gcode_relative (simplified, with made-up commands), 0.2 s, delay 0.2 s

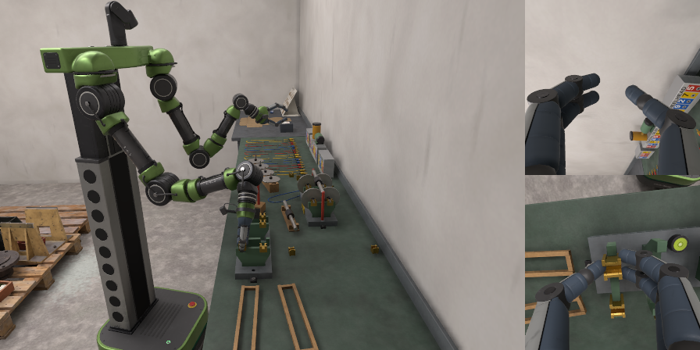R 615 -316 970, -13 -4 -99, -26 97 0, 15, tips 0 -16 144, 12 15 146, -12 16 146. L 604 463 1258, 91 42 -2, -2 -1 -100, 30, tips 0 24 145, 12 -23 146, -12 -23 146. Base. Camera 956 -1307 1600, -24 91 -35, 97 25 -2

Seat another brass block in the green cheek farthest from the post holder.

T1 G91 G1 X-0.2 Y0.2 Z-7.8 A0.0 B0.0 C0.0 S0.0
T1 M100 (thumb) 0.0 -9.1 5.6
T1 M100 (index) 0.0 8.6 3.9
T1 M100 (middle) 0.0 8.5 4.6
T2 G91 G1 X0.0 Y0.0 Z0.0 A0.0 B0.0 C0.0 S29.8
